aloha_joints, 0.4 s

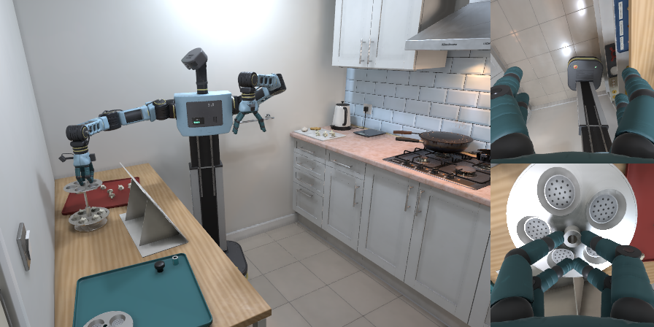R joints 71 72 -64 63 -99 94 -10, 474 -573 218, 0 0 -100, -100 0 0, 15, tips 19 -15 130, 19 16 131, -19 7 127, -19 -6 127. L joints 123 32 -105 79 -64 98 -45, 514 161 408, 0 0 -100, 0 -100 0, 112, tips 19 66 131, 19 -66 131, -19 -66 131, -19 66 131. Torso joints 820. Base. Camera 1960 -153 760, -93 19 -33, 21 98 -3
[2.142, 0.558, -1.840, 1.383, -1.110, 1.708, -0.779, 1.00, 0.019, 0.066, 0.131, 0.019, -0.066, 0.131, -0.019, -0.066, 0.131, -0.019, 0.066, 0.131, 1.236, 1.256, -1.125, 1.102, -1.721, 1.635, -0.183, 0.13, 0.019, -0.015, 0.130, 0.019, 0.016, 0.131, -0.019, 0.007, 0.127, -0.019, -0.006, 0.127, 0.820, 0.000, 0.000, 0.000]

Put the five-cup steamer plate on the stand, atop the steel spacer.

[2.142, 0.559, -1.840, 1.384, -1.110, 1.708, -0.779, 1.00, 0.019, 0.066, 0.131, 0.019, -0.066, 0.131, -0.019, -0.066, 0.131, -0.019, 0.066, 0.131, 1.209, 1.255, -1.131, 1.098, -1.715, 1.603, -0.184, 0.00, 0.019, -0.006, 0.126, 0.019, 0.000, 0.125, -0.019, 0.001, 0.125, -0.019, 0.000, 0.124, 0.820, 0.000, 0.000, 0.000]
